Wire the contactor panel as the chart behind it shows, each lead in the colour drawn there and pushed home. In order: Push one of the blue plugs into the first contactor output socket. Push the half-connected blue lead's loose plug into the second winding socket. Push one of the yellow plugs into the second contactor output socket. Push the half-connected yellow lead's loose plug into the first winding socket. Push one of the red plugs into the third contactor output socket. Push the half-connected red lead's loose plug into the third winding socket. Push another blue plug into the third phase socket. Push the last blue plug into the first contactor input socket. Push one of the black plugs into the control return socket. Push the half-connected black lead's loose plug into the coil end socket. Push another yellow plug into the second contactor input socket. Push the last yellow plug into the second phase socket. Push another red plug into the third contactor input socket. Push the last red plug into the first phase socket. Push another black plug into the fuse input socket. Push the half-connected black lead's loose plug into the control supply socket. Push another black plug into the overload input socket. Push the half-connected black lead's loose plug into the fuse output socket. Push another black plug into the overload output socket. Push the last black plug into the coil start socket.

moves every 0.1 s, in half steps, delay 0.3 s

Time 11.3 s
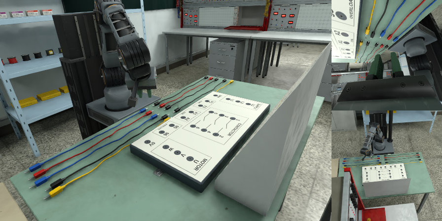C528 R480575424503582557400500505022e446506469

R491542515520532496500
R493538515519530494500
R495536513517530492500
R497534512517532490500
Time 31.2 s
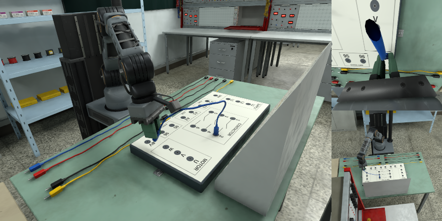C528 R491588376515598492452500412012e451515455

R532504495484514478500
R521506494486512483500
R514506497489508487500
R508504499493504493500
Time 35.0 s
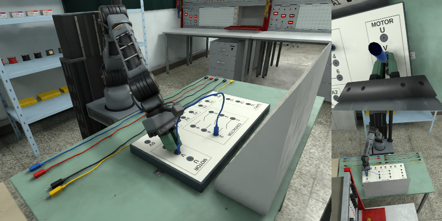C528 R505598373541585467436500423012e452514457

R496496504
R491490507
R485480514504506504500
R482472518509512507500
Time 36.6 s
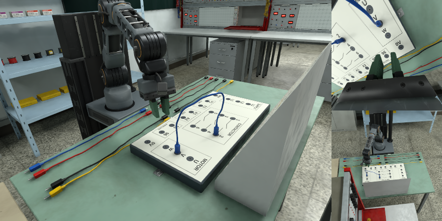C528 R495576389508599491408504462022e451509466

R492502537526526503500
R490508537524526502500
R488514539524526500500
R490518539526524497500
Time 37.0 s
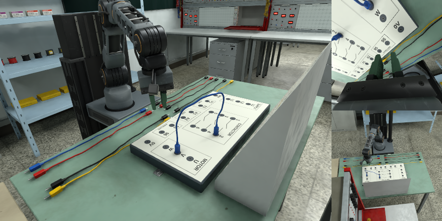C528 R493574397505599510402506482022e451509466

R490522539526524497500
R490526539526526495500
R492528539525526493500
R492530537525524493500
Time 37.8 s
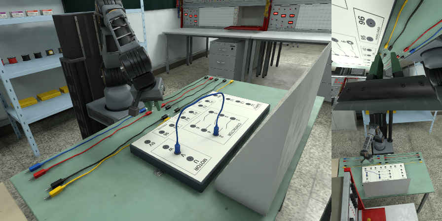C528 R489583413518589541403510521022e448508466

R496532524521524488500
R500530520521526486500
R502526516519524486500
R503524512517522486500
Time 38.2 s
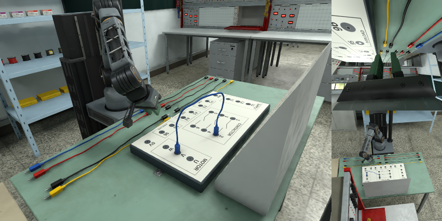C528 R487591420535578552411512543022e446509464

R505520508515520486500
R504516504511516489500
R502510502505508493500
R500504500502502498500
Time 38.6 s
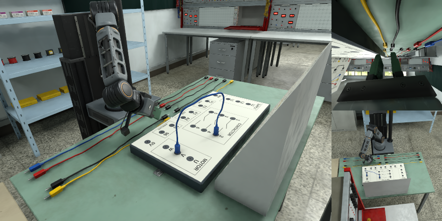C528 R488597424553565554421513560022e444510461

R500500500
hold
hold
hold
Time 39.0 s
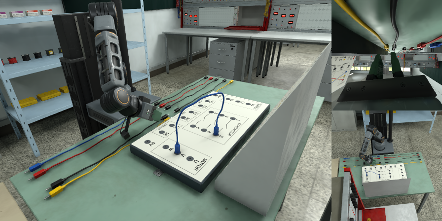C528 R488599424558561554426514565022e443511458

hold
R507504509498500496500
R516508518493498493500
R523514524491496491500
R522518522491498489500
R517522512
R511524507498500496500
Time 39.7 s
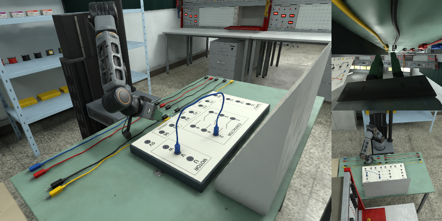C528 R490599426560561553425517564022e444511460

R513516509
R516506515
R516502517
R512500515
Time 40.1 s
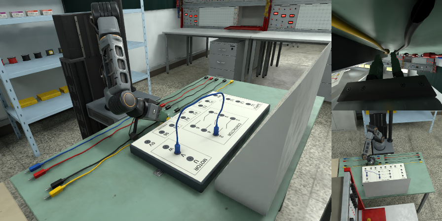C528 R494604429563559551426524563022e445512459

hold
hold
R500500500
R500500500500500500478
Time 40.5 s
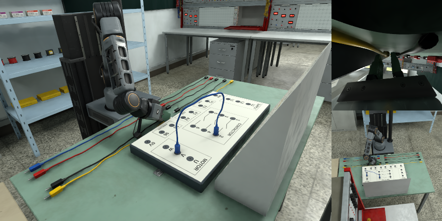C528 R497605433563559550426525563022e447511460

hold
hold
hold
hold
hold
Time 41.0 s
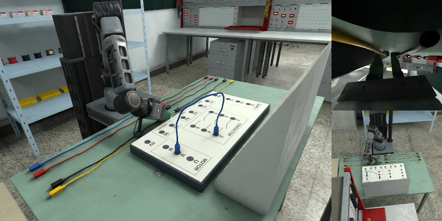C528 R497605433563559550426525563022e447511460

hold
hold
R500492502
R498482504500498502500
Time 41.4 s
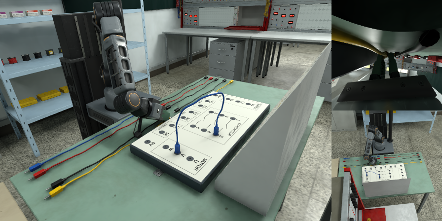C528 R497605433563559550426525563012e447511460

R495474507497496506500
R492470505493496511500
R494468503489494513500
R498470498485490516500
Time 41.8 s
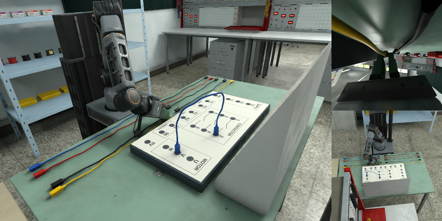C528 R497602433561560551425524562012e446510462

R503474494482488518500
R507478491480486518500
R511480487478486518500
R515482484476486519500
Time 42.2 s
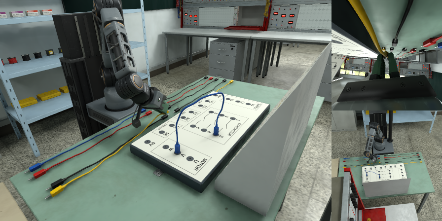C528 R496596434553570548420521557012e445506469

R518482482474486517500
R522484480474484517500
R524486477473484515500
R526490475473484515500
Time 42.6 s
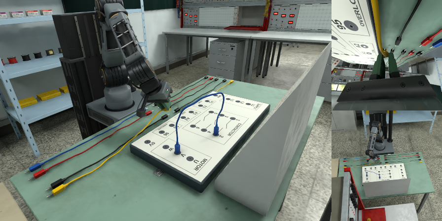C528 R499591431535585538411518542012e446504475

R527490473473484513500
R527492473471484511500
R529494473471484511500
R531496473471484511500
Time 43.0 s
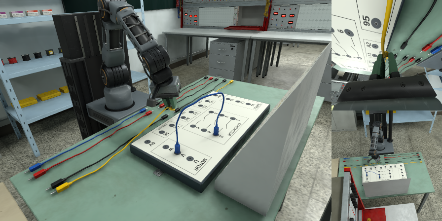C528 R504589426521595523405514528012e448504476

R531496471471482509500
R529496471469482507500
R529498471468482505500
R531498473470482503500
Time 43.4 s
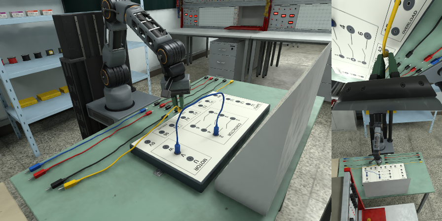C528 R511587419511599503401511513012e452505476

R531498473470482503500
R530498475468482503500
R528500477468482501500
R526502477468482499500
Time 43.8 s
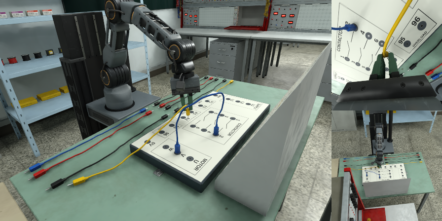C528 R517587414508598484400508498012e456506477

R526502477470482499500
R522502480472482499500
R518504484474482497500
R517504486476484496500
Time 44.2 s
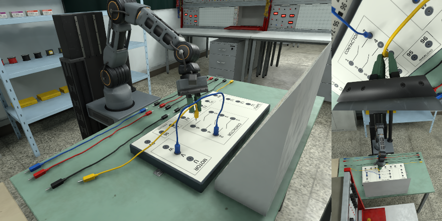C528 R524587408512591460402504481012e458507477

R511506491480488498500
R508506495486490497500
R504504498
hold
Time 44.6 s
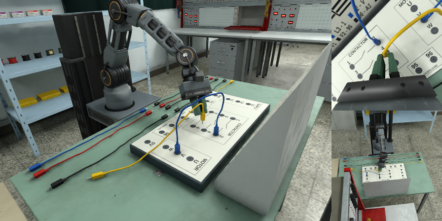C528 R528588404519581445405501468012e459507478

hold
hold
hold
hold
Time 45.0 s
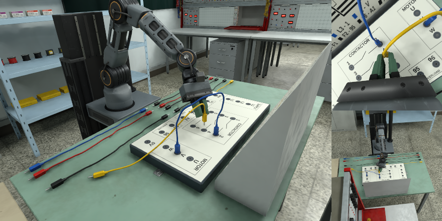C528 R529589404522578442406501465012e459507478

hold
R500510500
R500520500
R500522500
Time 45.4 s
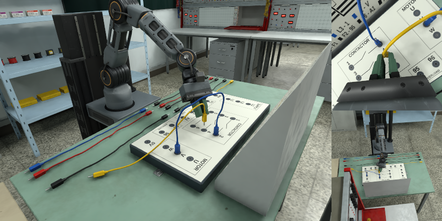C528 R529589404522578442406500465012e459507478

R500518500
R500516500
R500512500
R500506500
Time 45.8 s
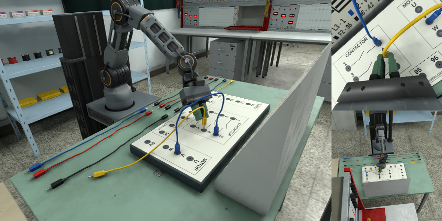C528 R529592404522578442406500465012e461508477

R500504500500500502500
hold
hold
R500518500
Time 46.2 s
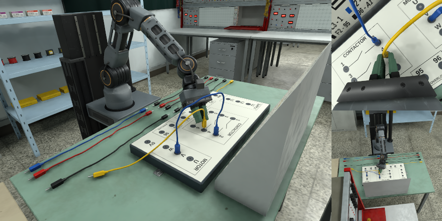C528 R529594404522578442406500465012e462508476

R500532500
R500538500
R500540500
R500540500
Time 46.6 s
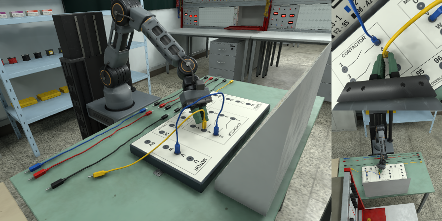C528 R529596404522578441406500465012e462509476

R498534500
R498518500
R498504500
R498496500
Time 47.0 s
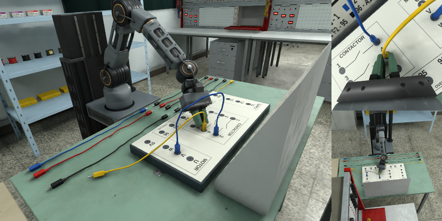C528 R529598404523576439406500465012e463509475

R498494500
hold
R500494500
hold
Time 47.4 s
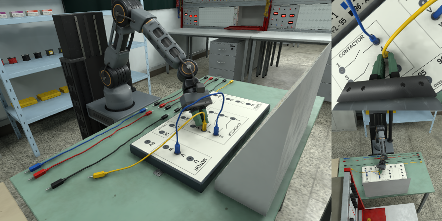C528 R529598404522578442406500465012e463509475

hold
R498494500
R500500500500500500500
hold
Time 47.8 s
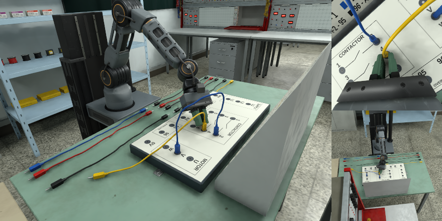C528 R529598404521579442406500465012e463509475

hold
hold
R500500500500500500510
hold
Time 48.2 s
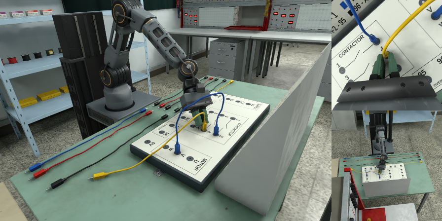C528 R529598404521579442406500465012e463509475

hold
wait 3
R498496502
R497488506
R493480513
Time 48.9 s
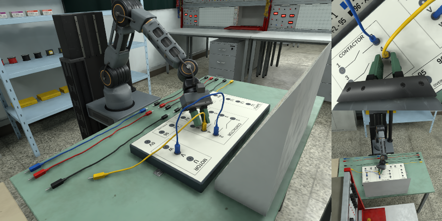C528 R529597404521579442406500465022e463509475

R490476517504496502500
R486472518508490503500
R479466512513486505500
R475464507517484508506
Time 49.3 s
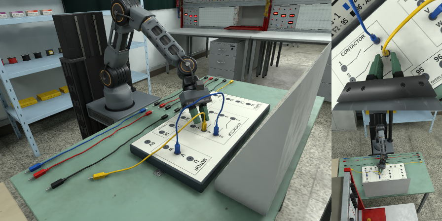C528 R528595405521579442406500465022e461508477

R472464501519480510500
R469464495519478512500
R465462489522476514500
R460462486522474514500
